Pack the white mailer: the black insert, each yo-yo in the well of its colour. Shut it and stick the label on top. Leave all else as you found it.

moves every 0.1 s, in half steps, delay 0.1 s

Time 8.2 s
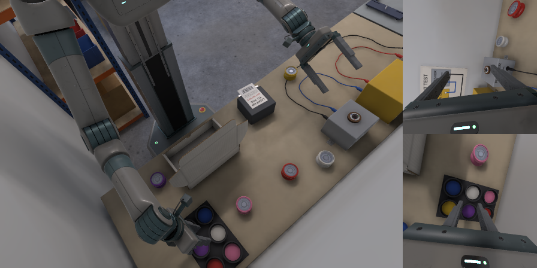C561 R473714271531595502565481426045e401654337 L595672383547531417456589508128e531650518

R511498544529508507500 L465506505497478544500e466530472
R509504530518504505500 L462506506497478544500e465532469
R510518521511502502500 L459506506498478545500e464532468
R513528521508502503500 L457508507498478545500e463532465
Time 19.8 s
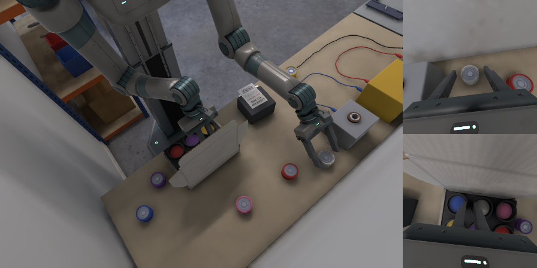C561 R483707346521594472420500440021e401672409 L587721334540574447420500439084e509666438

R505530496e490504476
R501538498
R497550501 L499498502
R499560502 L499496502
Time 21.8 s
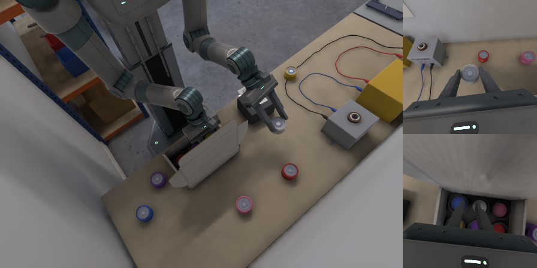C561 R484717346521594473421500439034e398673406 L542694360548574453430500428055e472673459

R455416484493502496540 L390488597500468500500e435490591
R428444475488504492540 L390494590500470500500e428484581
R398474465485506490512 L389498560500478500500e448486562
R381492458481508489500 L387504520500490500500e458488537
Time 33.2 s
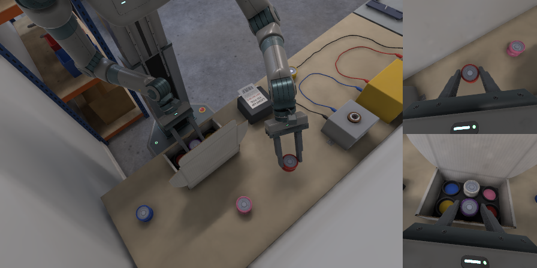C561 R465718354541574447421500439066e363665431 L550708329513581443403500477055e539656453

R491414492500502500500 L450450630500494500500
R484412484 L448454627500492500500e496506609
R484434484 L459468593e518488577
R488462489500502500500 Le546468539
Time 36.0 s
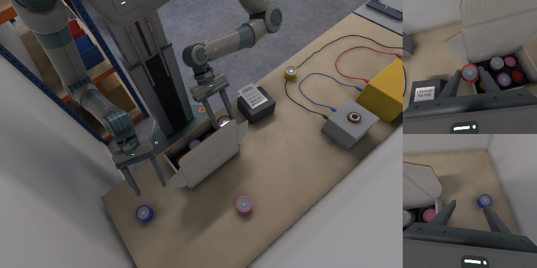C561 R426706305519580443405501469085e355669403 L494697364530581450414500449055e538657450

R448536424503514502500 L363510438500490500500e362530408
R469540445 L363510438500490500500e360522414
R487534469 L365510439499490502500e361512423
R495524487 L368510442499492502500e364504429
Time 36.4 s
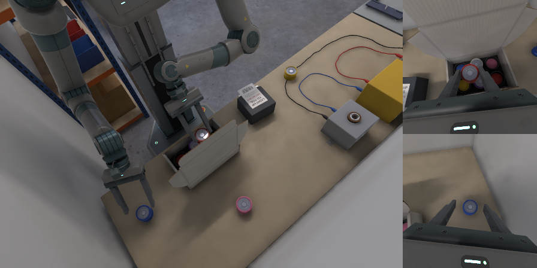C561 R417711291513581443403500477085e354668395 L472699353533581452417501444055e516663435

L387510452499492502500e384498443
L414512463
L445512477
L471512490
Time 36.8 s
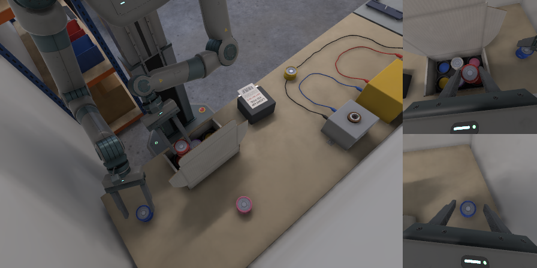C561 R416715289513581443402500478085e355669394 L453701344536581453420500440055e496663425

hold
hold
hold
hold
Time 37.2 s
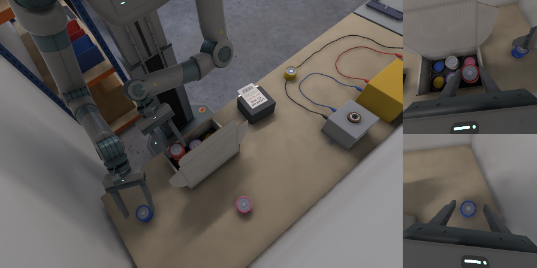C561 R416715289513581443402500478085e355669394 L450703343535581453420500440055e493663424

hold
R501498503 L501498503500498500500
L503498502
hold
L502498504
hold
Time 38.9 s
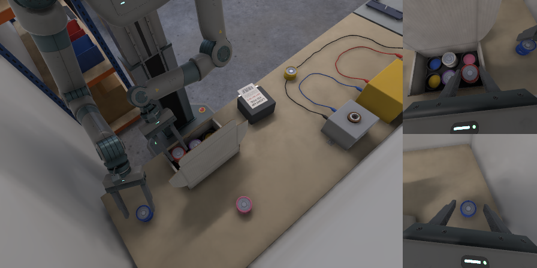C561 R416715289513581443402500478085e355669394 L450712343536581454421500439055e492664426

R502534501 L499542504500502500500
R502534501 L501530503
R503526502 L499522504
L498518506
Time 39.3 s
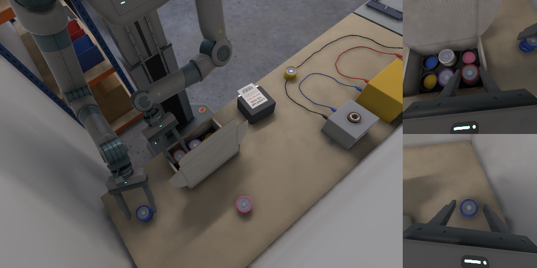C561 R416720289513581443402500478085e356669394 L450718343536581453421500439056e492664427

R502506501
hold
hold
R501498503500500500464 L503500499500500500510
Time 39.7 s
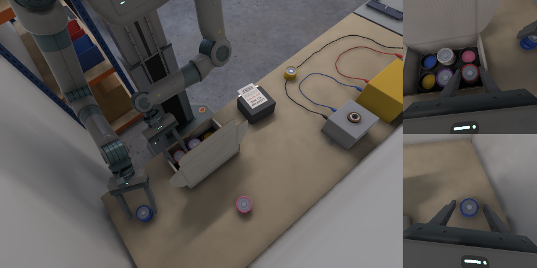C561 R417722289513581443402500478085e356669395 L449720343536581453420500440055e491665428

L503500499500500500506
hold
hold
hold
hold
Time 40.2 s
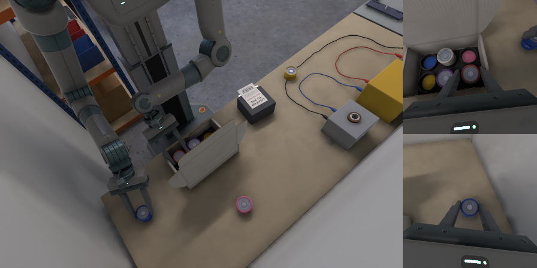C561 R417722289513581443402500478055e356669395 L450720343536581453420500440061e491665428

L502496504
R502488501 L502490504
R502476501 L502478504
R503454507 L501458503
R505432513 L501434503e507492486
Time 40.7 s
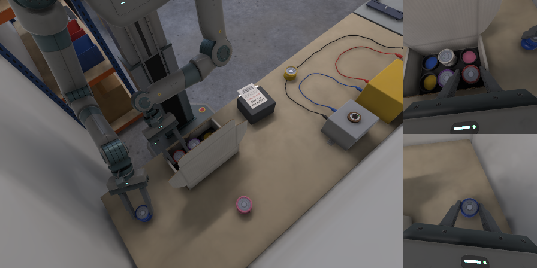C561 R417720289513581443402500478055e356669395 L450718343536581453420500440061e492665428

R517420536498498499500 L508414506500502500500e518490484
R532422563498496499500 L522404510500504500500e535490485
R549432591500494500500 L550416522500512500500e569492501
R560442611500494500500 L582436532500522500500e610490524
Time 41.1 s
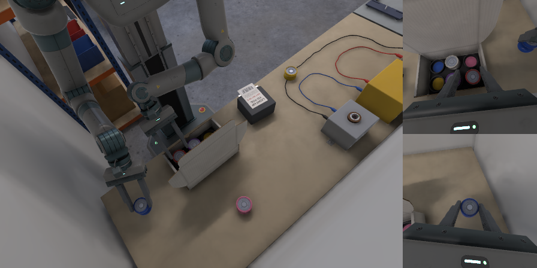C561 R420709295514581443403500477055e356669396 L451705344535581453419500441061e495664426

R574452615500494500500 L611462544500530500500e644486547
R588464613 L626478549498534499500e666476565
R602474603 L631486553498536499500e675466578
R614482592500502500500 L633488554500536500500e676450586
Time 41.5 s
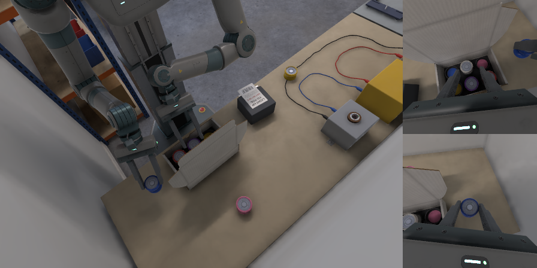C561 R431702312515581443403500474055e362670407 L468699350527581448411500454061e515662432

R621488585 L634490555500538500500e675436595
R627492584500500500500 L634490555500538500500e670422601
R628494585500492500500 L636490556500538500500e663408609
R630496586501480498500 L633488557500538500500e651394612
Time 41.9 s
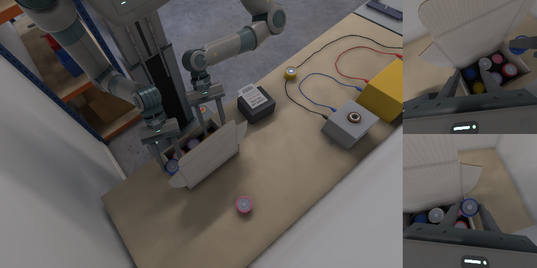C561 R450700326515581443403500475055e378672416 L490698358515581443403500474061e542653446

R630498586499468497500 L633488557500538500500e638380613
R629500588499460497500 L632488556500538500523e625372614
R626502588499456497500 L631488543500536500500e607370599
R622502588501456498500 L627486523500534500500
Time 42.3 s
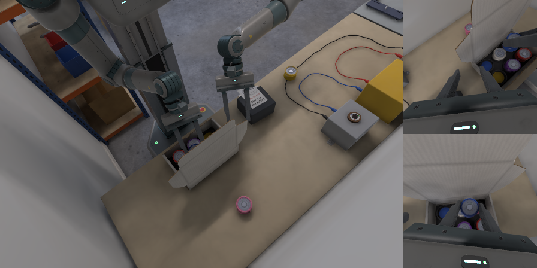C561 R471700340524581446409500459055e387671421 L511697367503581441400500495061e566635465

R604504575501462498500e526500486 L622482488500532500500
R579508558501470498500 L614480454500530500500
R550510537501480498500 L602478424500528500500
R525510520 L590480407500528500500
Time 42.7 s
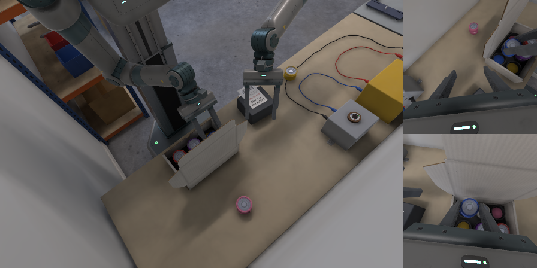C561 R488701352534581452418500442055e391671420 L531695366492581442401500513084e578617473

R509508508500494500500 L559486395500528500500
L519496387500532500500e511450381
L479510382500536500500e494466360
L449520376498540499500e479474343
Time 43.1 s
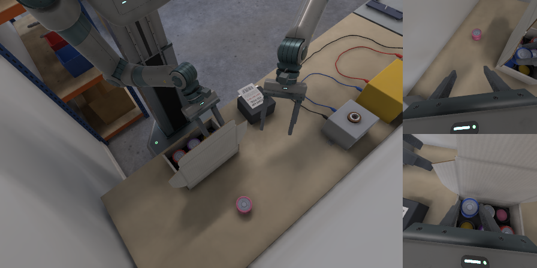C561 R490703353536581453421500439055e392671420 L539694349482581444404499530084e583606461

L430526375498542499500e463480334
L423528375498542499500e449488337
L421528374499542497500e433506343
L421528374499542497500
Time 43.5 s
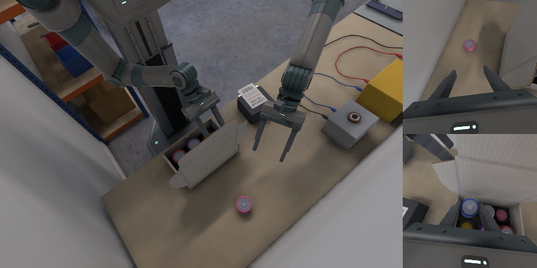C561 R490703353536581453421500439055e392672420 L530699329470581450414499551084e578603436

L420530376501542498500
L417530376500542500500
L419534384499540502500
L421542396497536501500
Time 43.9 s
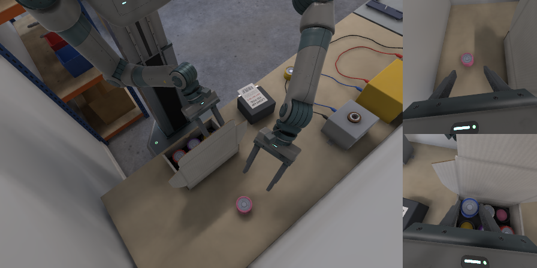C561 R490703353536581453421500439055e392672420 L518704309459581458428500569084e564609414

L433548421497526501500
L448552448498516499500
L469544474
L485530490
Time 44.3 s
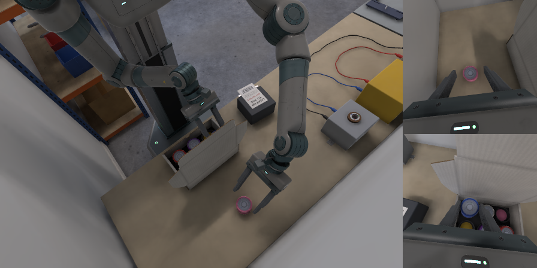C561 R490703353536581454421500439055e392672420 L508711296453581464439499579084e543619398

L495514497
hold
L499502502
hold
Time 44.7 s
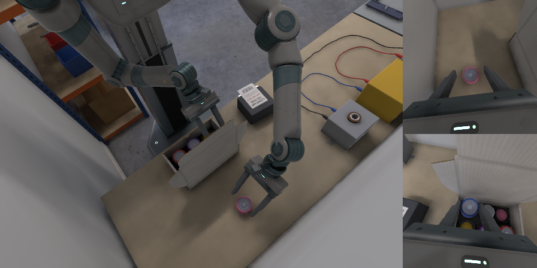C561 R490703353536581453421500439055e392672420 L507714295453581464439500579084e537622395

hold
hold
R498506499 L498504503
R499516497 L498510503
R502536494 L498524503
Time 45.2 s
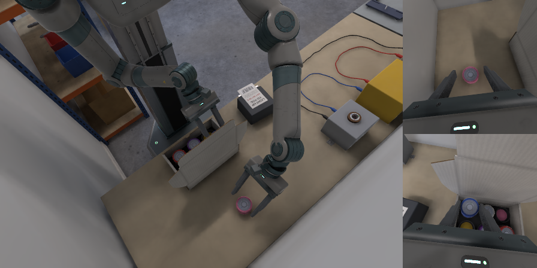C561 R490703353536581453421500439055e392672420 L507715295454581464439500579084e537622395

R503552492 L497532501
R503562492 L497534501
R501562496 L496528502
R498554499 L498516503
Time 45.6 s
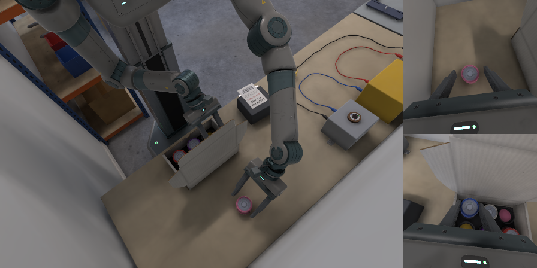C561 R491711351536581453421500439055e391672419 L507720295453581464439500579084e532624394

R499544502 L498506503500500500465
R499532502
R499520502
R499510502
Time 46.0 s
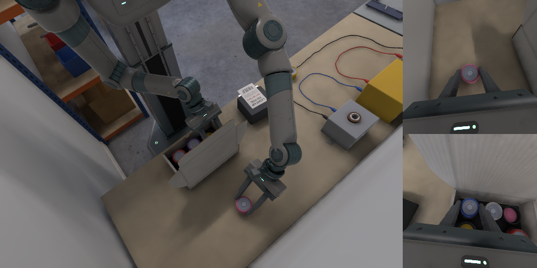C561 R491719351536581453421500439055e389672418 L507722294453581464439500579055e529625393

R499504502500502500510 L498496503
R499502502500502500506 L498486503500500500494
L499470504e533480505
R499498502500500500500 L504442508500498500500e567466519
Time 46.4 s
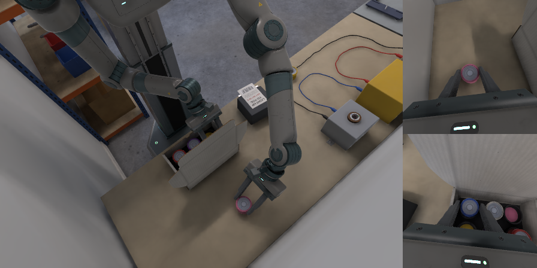C561 R491720351536581453420500440061e389672418 L507721295453581464439500579055e529625393

R499494502 L514422519500496500500e596452534
R497486501 L528422544500488500500
R497474501 L544430571500480500500
R497454501 L558444595499474502500
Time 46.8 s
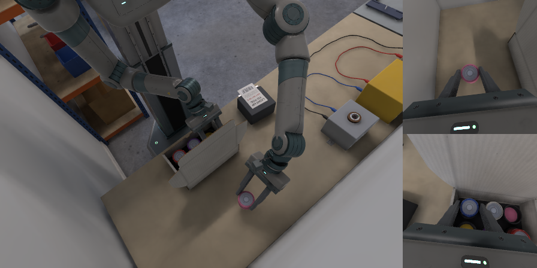C561 R490719351536581453420500440061e389672418 L510711298456581462436501577055e543619398

R497432501e512500493 L569452612501470503500e631438606
R491414496 L572458622501468503500e619432610
R477406487500502500500 L574460625501466503500e607430609
R449424468500506500500 L574462625501464503500
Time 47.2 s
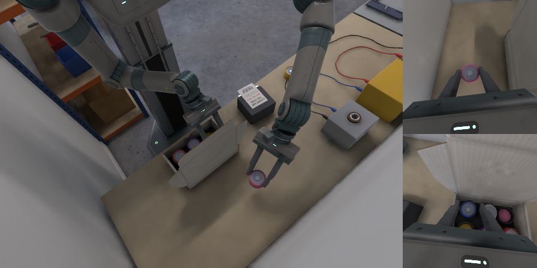C561 R490708351536581453420500440061e390672418 L521704315463581455424501565055e565609414

R422450447500512500500 L576462627501464503500
R397476430502514501500 L573464627501464503500
R381492422502516501500 L567464625501464503500
R375500417502518501500e427500465 L541472625502464501500
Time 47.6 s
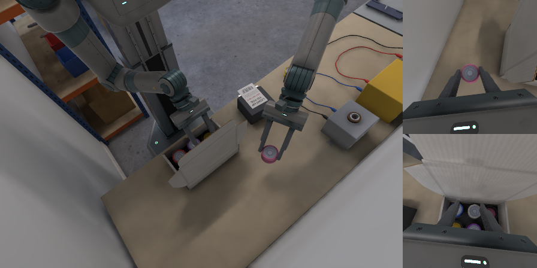C561 R478701342533581452417501444061e387673416 L534698335472581449413500548055e579600434

R373504416500518500500 L513478620500464500500
R373504413500518500500 L472488619500464500500
R373506413499518502500 L445494617498464499500
R373504413501518503500 L426496616498462499500
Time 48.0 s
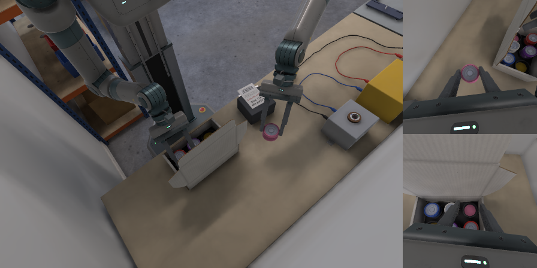C561 R459701329528582450412501452061e375672411 L535696355482581445405499531055e583605458

R373504416502518501500 L416498612498462499500e464580592
R373504416502518501500 L411498592497462501500e457582563
R373506416502518501500 L407500565497462501500
R377506414502516501500 L400502519497462501500
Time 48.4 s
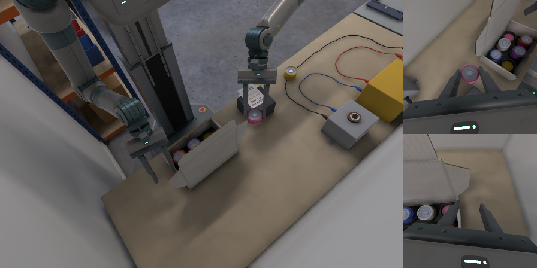C561 R439702315523582448408501461061e363671405 L522696372494581442401500510055e578617474

R386504415500516500518e438482456 L394504474500462500500
R408500418500516500500 L389506439500462500500
R434500423500514500500 L385506420500462500500e384616368
R457500435501512503500 L384506414500462500500e369606362
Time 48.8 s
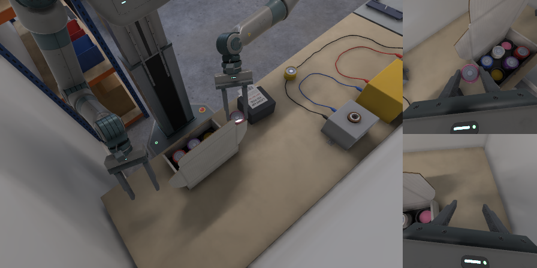C561 R422703302518583447405501469079e353668398 L505697368506581442401500490055e566635466

R473500450501508503500 L384506411500462500500e358592364
R484498470499506502500 L383506413500462500500e346580371
L382506415498462499500e340566377
L382506415498462499500e335552383
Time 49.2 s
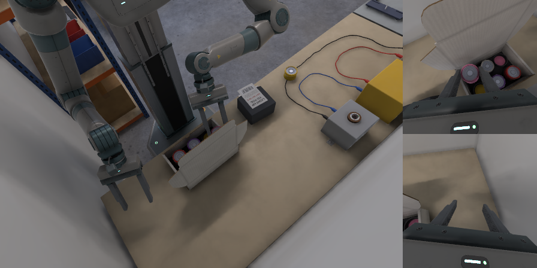C561 R418704294515583446404500473079e353668392 L487699353518581445405500469055e545651445

L384506414498462499500e332536391
R499498502500500500500 L388506416500462500500e334522399
L393506420499464502500e340510408
L410508437499472502500
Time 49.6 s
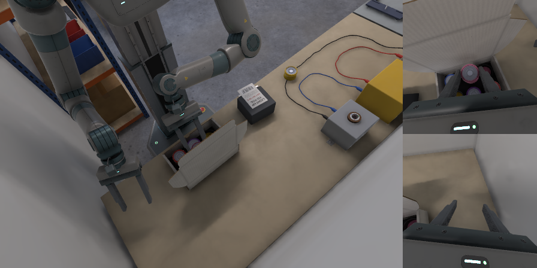C561 R417704293515583446403500474079e353668392 L469700339530581450414501450055e518658426

L432510454499480502500
L462510474
L481508489500494500500
hold
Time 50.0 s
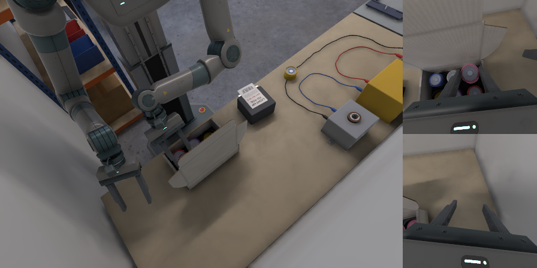C561 R417704293515583446404500474079e353668392 L459702331535581453420500440055e500658417

L499502502
hold
hold
R501498503
hold
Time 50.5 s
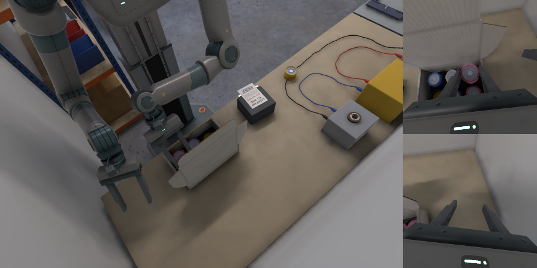C561 R417704293515583446404500474079e353668392 L458703331536581454420501439055e498658417

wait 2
L503506499
L505516496
L507534493
L508550491497498501500
L507560493e496504507
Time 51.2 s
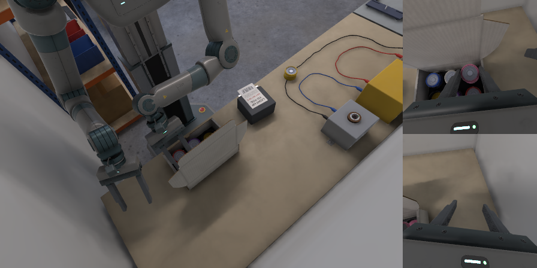C561 R417704293515583446404500474079e353668392 L459706329536581454421501439055e498659417

L505562496
L503556499
L502546501
L501532503
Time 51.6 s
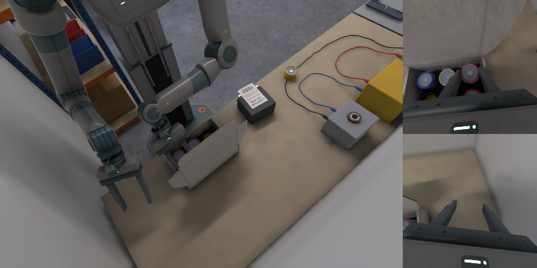C561 R417704293515583446404500474079e353668392 L460716328536581453421500439055e497660418

L499522504
hold
L496518507504502501510
L496514507504500501505
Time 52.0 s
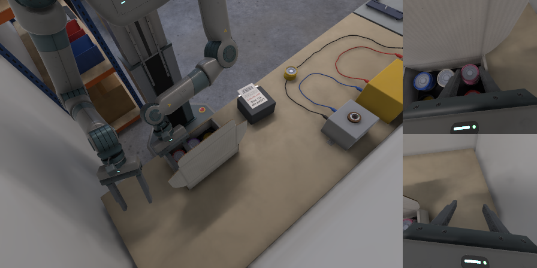C561 R418704294515583446404500474079e353668392 L461718328536580452421499439056e497660419

hold
hold
L502496504
L502494504
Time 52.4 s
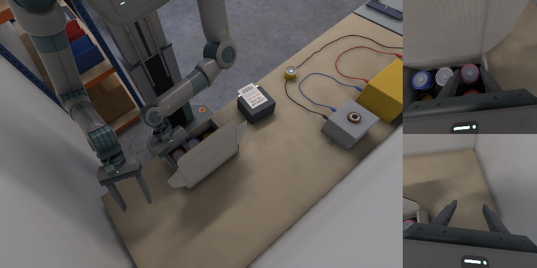C561 R417704293515583446404500474079e353668392 L460720328536581453421500439061e496660419

L502492504
L502486504
L502476504
L502454501
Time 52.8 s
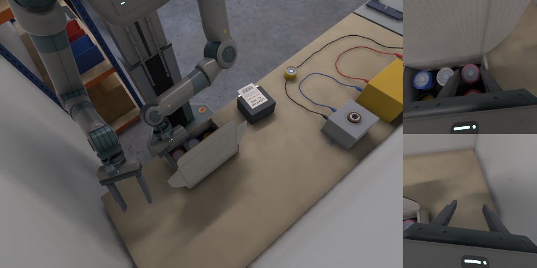C561 R417704293515583446404500474079e353668392 L460719329536581454421500439061e496660419

L502432504e514488483
L507414512500498500500
L515410525500496500500
L533428551500490500500
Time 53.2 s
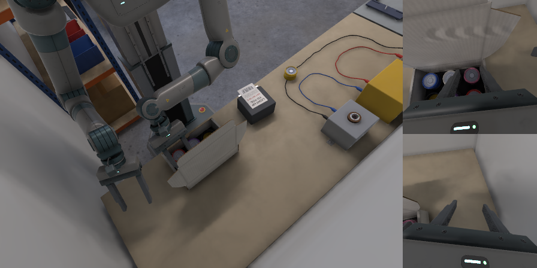C561 R417704293515583446404500474079e353668392 L461709329536581454421500438061e499659418

L551454578500484500500e539514539
L566480603501480498500e548522561
L577498618501476498500e551526578
L582508626501474498500e552526591
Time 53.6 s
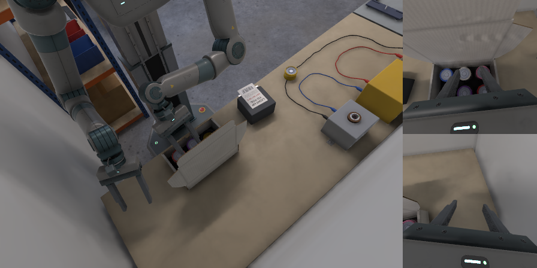C561 R417704294515583446404500474079e353668392 L468701341539581457426500432061e504661423

L582510628500474500500e550524597
L582512628500474500500e551520600
L582510628499474497500e550514601
L583508627501472498500e550510601
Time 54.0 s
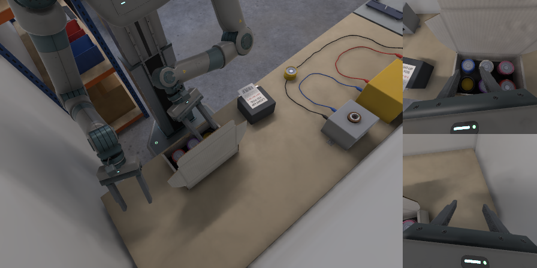C561 R417704294515583446404500474079e353668392 L481703361545581463436500423061e513665438

L588502623501472498524e551504600
L595490613500470500500e536506607
L603478601500468500500e505514624
L608466593501466498500e471520632
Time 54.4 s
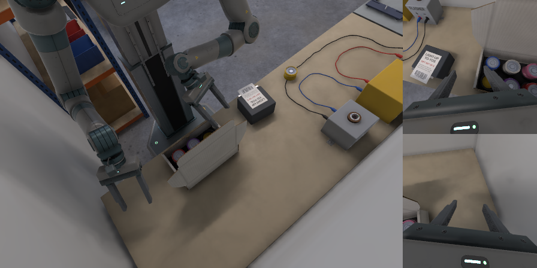C561 R417704294515583446404500474079e353668392 L495703380550581470449499414085e521666455

L615458588499464497500e448520629
L619452588501464496500e439516618
L622450588501464496500e437512603
L623450586501464496500e437508585
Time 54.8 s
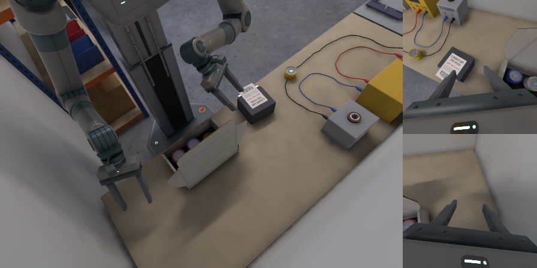C561 R417703294515583446404500474079e353668392 L513697393554582480466500406085e515669475

L621450585499464497500e438506567
L620450584499464497500e437506549
L617452584499466497500e436508537
L614462585501470498500e431506530
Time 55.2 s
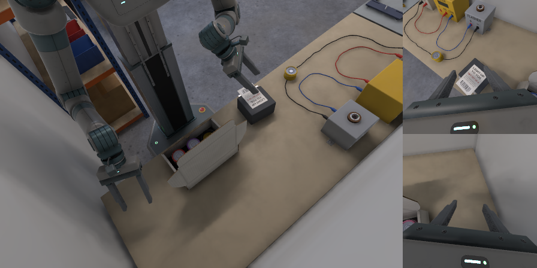C561 R418704294515583446404500474079e353668392 L532689406557582491485500401085e506670488

L609478586501476498500e425504531
L603506587502488497500e425496553
L596534590501502496500e453482587
L591556591501512496500e487466619
